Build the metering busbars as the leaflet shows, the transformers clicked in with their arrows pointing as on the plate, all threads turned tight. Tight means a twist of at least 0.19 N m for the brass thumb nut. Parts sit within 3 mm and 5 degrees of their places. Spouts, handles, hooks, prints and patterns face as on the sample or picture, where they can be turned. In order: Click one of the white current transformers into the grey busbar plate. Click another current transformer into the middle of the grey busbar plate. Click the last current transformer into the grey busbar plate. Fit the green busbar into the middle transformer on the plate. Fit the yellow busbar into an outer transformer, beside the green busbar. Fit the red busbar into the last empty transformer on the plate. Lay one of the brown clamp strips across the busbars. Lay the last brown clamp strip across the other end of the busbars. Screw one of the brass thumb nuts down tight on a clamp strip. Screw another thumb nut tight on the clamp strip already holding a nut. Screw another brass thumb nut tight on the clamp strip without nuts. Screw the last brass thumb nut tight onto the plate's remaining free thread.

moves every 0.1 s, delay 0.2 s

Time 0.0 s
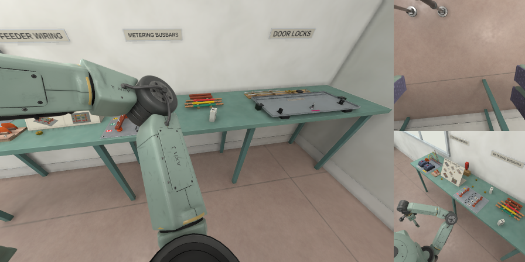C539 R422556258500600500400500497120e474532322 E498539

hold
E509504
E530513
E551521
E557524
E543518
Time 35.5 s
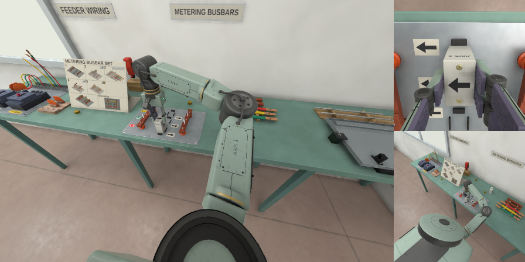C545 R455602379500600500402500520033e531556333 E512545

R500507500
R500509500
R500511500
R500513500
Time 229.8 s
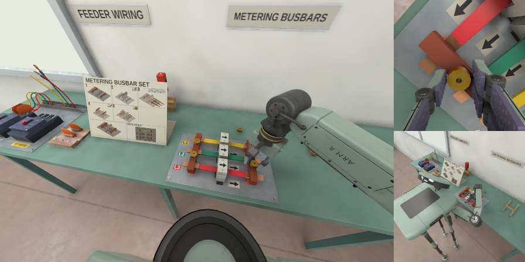C545 R554602317500600500425500566032e592556236 E512545

R500500500500440500500
R500500500500444500487
R500500500500466500500
R500500500500488500500
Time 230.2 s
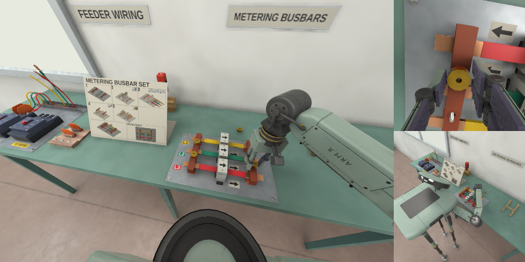C545 R554602317500600500401500485030e593562237 E512545

hold
hold
R499500500500500500492
R499500500500504500500
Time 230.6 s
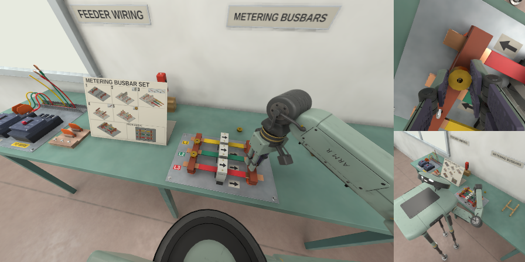C545 R554602317500600500403500475026e593563238 E512545

R499500500500525500500e497486496
R499500500500547500500
R499500500500557500500
R499500500500560500500
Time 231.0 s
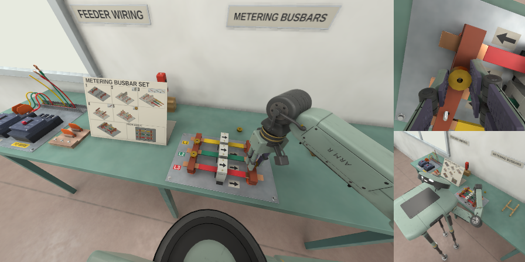C545 R554602317500600500400500499026e593561237 E512545

R499500500500559500500e491471493
R499500500500560500500
R500500500500560500500e493479496
R500500500500559500500e496491499
